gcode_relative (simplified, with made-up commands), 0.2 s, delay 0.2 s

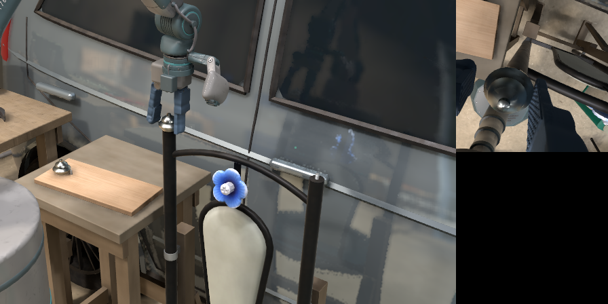R 495 -298 994, -1 1 -100, -37 -93 -1, 58. Base. Camera -802 -616 1623, 88 14 -46, 17 -99 3

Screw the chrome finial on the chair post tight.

G91 G1 X8.2 Y-2.7 Z0.7 A0.1 B0.3 C17.8 S57.6
